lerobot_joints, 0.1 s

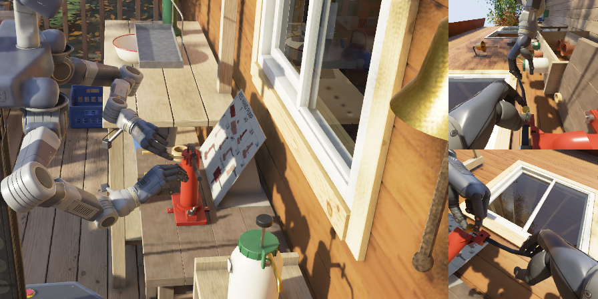R joints 91 83 -143 115 -103 -60 161, 438 -244 238, 87 33 -38, 35 13 93, 32, tips 15 23 124, 21 70 126, 4 70 125, -12 71 121, -27 73 109. L joints 27 68 -102 122 -5 -50 22, 426 -95 241, 81 -20 -55, 2 95 -31, 4, tips 16 -33 125, 16 -59 126, 7 -45 63, -10 -43 56, -22 -42 51. Torso joints 553. Base. Camera 243 -1718 1132, 19 86 -47, 98 -18 6
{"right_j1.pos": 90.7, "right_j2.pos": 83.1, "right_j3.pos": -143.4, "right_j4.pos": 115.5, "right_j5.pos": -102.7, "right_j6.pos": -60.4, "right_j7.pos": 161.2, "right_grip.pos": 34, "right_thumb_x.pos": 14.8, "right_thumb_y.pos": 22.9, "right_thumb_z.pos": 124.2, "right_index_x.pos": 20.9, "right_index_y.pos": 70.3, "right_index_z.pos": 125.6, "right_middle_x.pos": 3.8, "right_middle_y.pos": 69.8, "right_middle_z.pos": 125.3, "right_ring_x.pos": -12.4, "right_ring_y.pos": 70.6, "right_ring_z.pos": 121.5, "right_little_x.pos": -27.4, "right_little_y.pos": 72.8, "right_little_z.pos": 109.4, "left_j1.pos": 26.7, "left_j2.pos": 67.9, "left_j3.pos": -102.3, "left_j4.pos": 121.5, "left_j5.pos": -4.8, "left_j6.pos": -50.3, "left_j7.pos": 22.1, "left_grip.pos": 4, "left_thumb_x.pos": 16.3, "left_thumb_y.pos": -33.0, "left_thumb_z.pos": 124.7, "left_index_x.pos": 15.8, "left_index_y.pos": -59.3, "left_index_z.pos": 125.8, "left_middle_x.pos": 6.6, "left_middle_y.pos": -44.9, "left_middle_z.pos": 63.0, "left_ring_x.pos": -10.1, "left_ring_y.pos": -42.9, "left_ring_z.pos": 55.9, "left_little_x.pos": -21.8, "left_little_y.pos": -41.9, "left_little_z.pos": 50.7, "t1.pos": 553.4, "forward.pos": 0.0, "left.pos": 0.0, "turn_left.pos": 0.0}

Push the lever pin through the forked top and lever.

{"right_j1.pos": 90.8, "right_j2.pos": 83.1, "right_j3.pos": -143.4, "right_j4.pos": 115.5, "right_j5.pos": -102.7, "right_j6.pos": -60.5, "right_j7.pos": 161.2, "right_grip.pos": 34, "right_thumb_x.pos": 14.8, "right_thumb_y.pos": 22.7, "right_thumb_z.pos": 124.8, "right_index_x.pos": 20.9, "right_index_y.pos": 70.7, "right_index_z.pos": 125.6, "right_middle_x.pos": 3.7, "right_middle_y.pos": 69.9, "right_middle_z.pos": 125.4, "right_ring_x.pos": -12.4, "right_ring_y.pos": 70.7, "right_ring_z.pos": 121.5, "right_little_x.pos": -27.5, "right_little_y.pos": 72.1, "right_little_z.pos": 109.5, "left_j1.pos": 26.9, "left_j2.pos": 68.0, "left_j3.pos": -102.3, "left_j4.pos": 121.1, "left_j5.pos": -4.8, "left_j6.pos": -49.4, "left_j7.pos": 22.0, "left_grip.pos": 0, "left_thumb_x.pos": 17.7, "left_thumb_y.pos": -53.9, "left_thumb_z.pos": 117.6, "left_index_x.pos": 19.3, "left_index_y.pos": -38.8, "left_index_z.pos": 117.3, "left_middle_x.pos": 6.5, "left_middle_y.pos": -44.4, "left_middle_z.pos": 63.2, "left_ring_x.pos": -10.4, "left_ring_y.pos": -42.4, "left_ring_z.pos": 56.0, "left_little_x.pos": -21.2, "left_little_y.pos": -41.4, "left_little_z.pos": 51.0, "t1.pos": 553.4, "forward.pos": 0.0, "left.pos": -0.1, "turn_left.pos": 0.0}
